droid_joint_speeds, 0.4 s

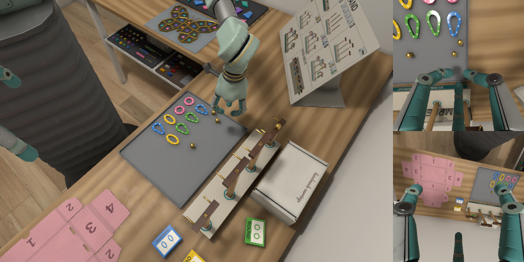R joints 106 10 -84 92 -116 122 132, 452 22 436, 0 0 -100, 0 100 0, 142, tips 0 -82 147, 71 41 147, -71 41 147. L joints 25 64 -35 95 99 -104 9, 403 477 98, -3 1 -100, -73 68 2, 24, tips 0 20 147, 17 -10 147, -18 -10 147. Torso joints 495. Base. Camera 742 191 690, -46 23 -86, 50 87 -3

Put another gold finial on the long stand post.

[0.00, 0.00, 0.00, -0.01, 0.00, 0.00, -0.01, 0.00, 0.000, 0.000, 0.000, 0.000, 0.000, 0.000, 0.000, 0.000, 0.000, -0.19, -0.01, 0.01, 0.10, -0.21, 0.21, -0.14, 0.83, 0.000, 0.000, 0.000, 0.000, 0.000, 0.000, 0.000, 0.000, 0.000, 0.000, 0.000, 0.000, 0.000]
